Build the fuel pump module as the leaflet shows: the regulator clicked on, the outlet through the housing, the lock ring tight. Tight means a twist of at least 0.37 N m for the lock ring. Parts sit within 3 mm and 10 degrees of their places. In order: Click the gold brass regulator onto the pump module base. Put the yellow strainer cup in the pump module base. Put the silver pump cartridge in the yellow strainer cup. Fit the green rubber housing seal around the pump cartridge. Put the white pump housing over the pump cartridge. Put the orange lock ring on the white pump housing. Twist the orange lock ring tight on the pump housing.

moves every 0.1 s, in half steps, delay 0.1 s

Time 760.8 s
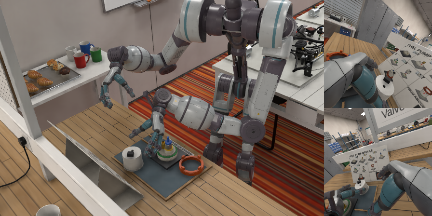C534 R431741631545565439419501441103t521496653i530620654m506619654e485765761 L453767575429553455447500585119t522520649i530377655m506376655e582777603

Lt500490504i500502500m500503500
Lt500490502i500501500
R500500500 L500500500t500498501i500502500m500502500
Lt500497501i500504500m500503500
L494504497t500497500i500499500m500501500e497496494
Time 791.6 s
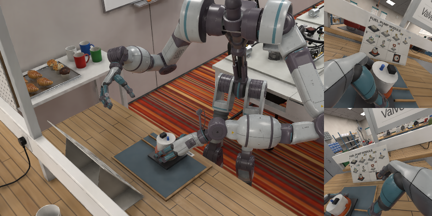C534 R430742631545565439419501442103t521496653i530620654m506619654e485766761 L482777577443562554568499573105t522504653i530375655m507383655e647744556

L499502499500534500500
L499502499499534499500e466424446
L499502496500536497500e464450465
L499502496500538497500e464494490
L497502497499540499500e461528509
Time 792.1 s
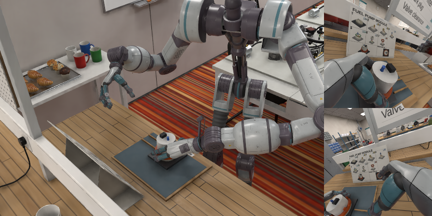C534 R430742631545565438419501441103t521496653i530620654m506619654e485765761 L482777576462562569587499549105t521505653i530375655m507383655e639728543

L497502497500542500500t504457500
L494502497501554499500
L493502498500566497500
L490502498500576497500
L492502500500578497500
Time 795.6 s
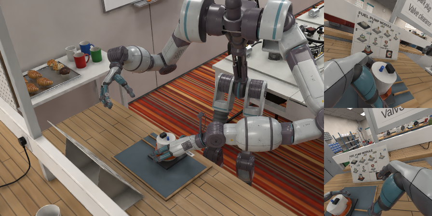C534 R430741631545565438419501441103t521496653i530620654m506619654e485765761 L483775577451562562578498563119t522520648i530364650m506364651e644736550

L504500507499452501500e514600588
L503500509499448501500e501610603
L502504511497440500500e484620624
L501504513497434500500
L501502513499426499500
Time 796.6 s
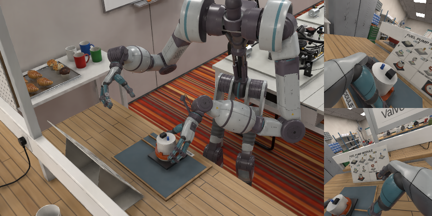C534 R431741631545565438419501441103t521496653i530620654m506619654e485765761 L483776578423561482477500597119t522520648i530364650m506364651e625786612

L490506515499410499500t500498502i500502502m500503502e338502596
L488508514500422497500t500498501i500501500m500501500e358484526
L488504508500438497500t500488503i500507502m500505501e383474480
L491504503502452496500t500497501i500504502m500502501e411478498
L494504503502468496500t500497502i500505503m500505503e438488530
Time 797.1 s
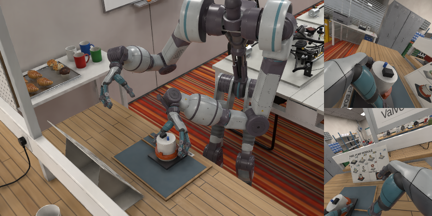C534 R430742631545565438419501441103t521496653i530620654m506619654e485765761 L483777579452560436420499560119t522516650i530368651m506366652e591787629

Lt500497502i500507502m500507502
Lt500492502i500510501m500510501
Lt500491501m500511500
Lt500493500i500499500m500505500
L499500499t500495500m500505500
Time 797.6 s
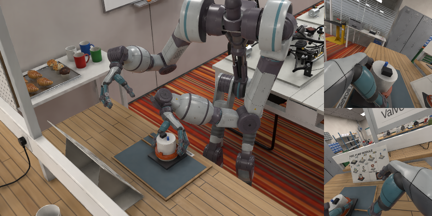C534 R431741631545565438419501441103t521496653i530620654m506619654e485766761 L482777579462561431412500548108t522506653i530378654m506378654e583786633

Lt500490502i500510501
Lt500476502i499522502m500509500
Lt501461501i499528502m500514500
Lt502460500i500527501m500515500
Lt502459499i500527501
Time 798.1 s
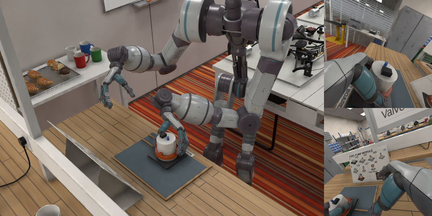C534 R431741631545565438419501441103t521496653i530620654m506619654e485766761 L482777579462562431412500548101t521503653i530381654m506381654e583786633

Lm501515500
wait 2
L500500500500508500500e515500478
L501500499500518500500e533502450
L504500496500532500500e555502430
L506500495500542500500e574510456
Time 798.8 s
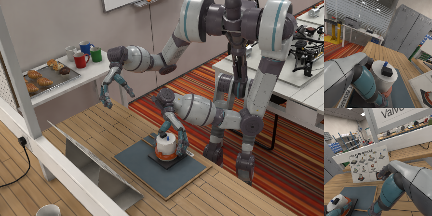C534 R430742631545565438419501441103t521496653i530620654m506619654e485765761 L482777579457562434416500555101t522502654i530381654m506381654e586786629

L507502493500554500500e597514475
L509502492500562500500e613510463
L507502490500568500500e623496429
L506500489500570500500e623482409
L506502489500570500500e621468401
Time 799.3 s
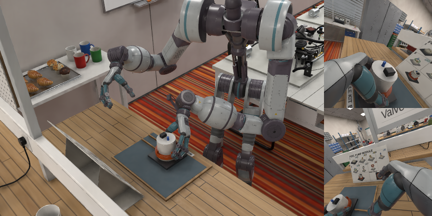C534 R431741631545565438419501441103t521496653i530620654m506619654e485766761 L483777579431562462452500588100t522502654i530381654m506381655e609788617

L505502487500570500500e616454392
L503500489500570500500e609440385
L502500487501570501500e599426380
L500502489503570500500e588412377
L500502489503570500500e572400375
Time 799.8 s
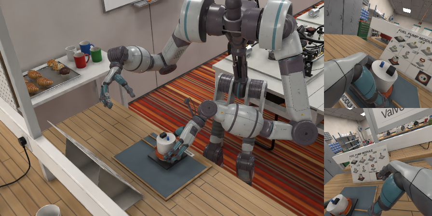C534 R431741631545565438419501441103t521496653i530620654m506619654e485766761 L483777578422563507509500600100t522502653i530381654m506381655e636776590

L499502487503570500500e555386372
L498502489503568500500e537386381
L499500490503560500500e516390394
L497500491503550500500
L499500493501538499500
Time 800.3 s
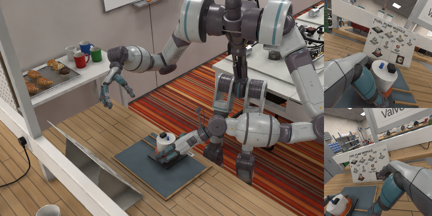C534 R431742631545565438419501441103t521496653i530620654m506619654e485766761 L483778577437562547560500580100t522502654i531381654m507381655e647751562

L499500493501528499500
L500500494501516499500
hold
hold
hold
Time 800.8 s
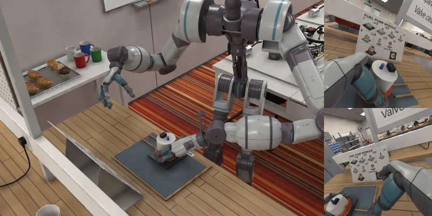C534 R430742631545565438419501441103t521496653i530620654m506619654e485766761 L483778577446562557572500569101t522502653i531381654m507381655e645736550

L502500496501510499500
L499500496501520499500
L499500496501526499500e468410445
L499500496501526499500e464410449
L499500496501526499500e454400447
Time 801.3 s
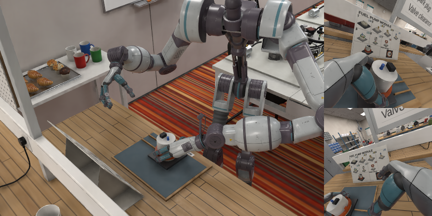C534 R430741630545565438419501441103t521496653i530620654m506619654e485766761 L482778577454562563581500559100t521502654i531381654m507381655e642727543

L500500494500526497500e453410456
L499502493500522497500
L499500493500522497500
L499500493501522499500
L497500494501528499500
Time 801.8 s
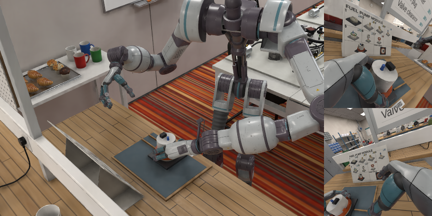C534 R430742631545565438419501441103t521496653i530620654m506619654e485765761 L482778577467562571591500542101t522502654i531381654m507381655e633712536

L497500494501534499500
L495500494500538497500
L496498496501534499500
L499498496501526499500
L499498496503516497500
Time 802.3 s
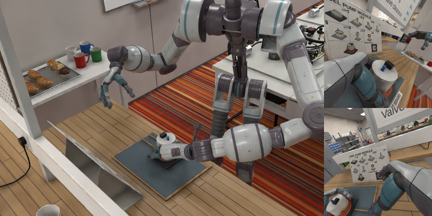C534 R430742631545565438419501441103t521496653i530620654m506619654e485765761 L482778577486562577598500518101t522502654i530381654m506381655e628723540

L499498496500512497500
L500498497500510497500
L500500500500500500500
hold
hold
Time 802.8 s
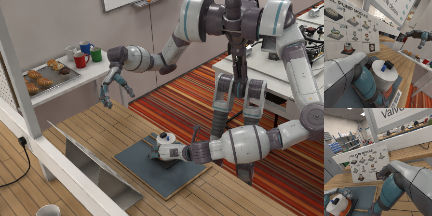C534 R430741631545565438419501441103t521496653i530620654m506619654e485765761 L482778577488562578599501515100t522502654i530381654m506381655e626725541

hold
hold
L499500499500506500500
L499500499500514500500
L499500499500518500500
L497500500501520499500
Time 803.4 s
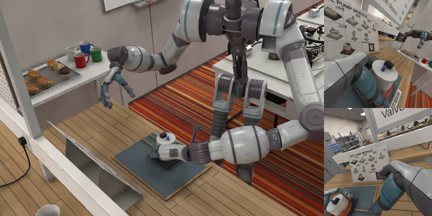C534 R431741631545565438419501441103t521496653i530620654m506619654e485765761 L482778577491562578599501511100t523502654i530381654m506381655e624726541

L497500500500516497500
L499500499500514497500
L500500500
L500500500500510497500
L500500500500500500500
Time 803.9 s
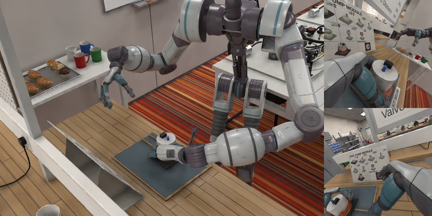C534 R430742631545565438419501441103t521496653i530620654m506619654e485765761 L482778577498562579600501502101t524502654i530381654m506382655e620727541

hold
hold
hold
Lt498460499
Lt498471501i499519502m500510500
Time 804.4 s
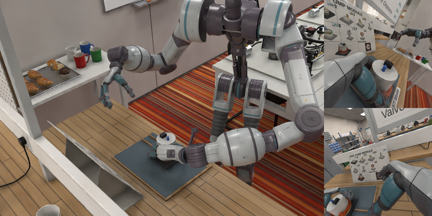C534 R431741631545565438419501441103t521496653i530620654m506619654e485765761 L482778577497562579600501503101t523503654i530381654m506381655e621727541

Lt499492501i500506501m500503500
Lt500501500i500499500m500499500
hold
Lm500499500
Lt500499500i500500501m500499500
Lt500502500i500497500m500497500
Lt499506499i500494500m500492500
Lt498510498i500494499m500490500
Lt499511497i500490497m500490498
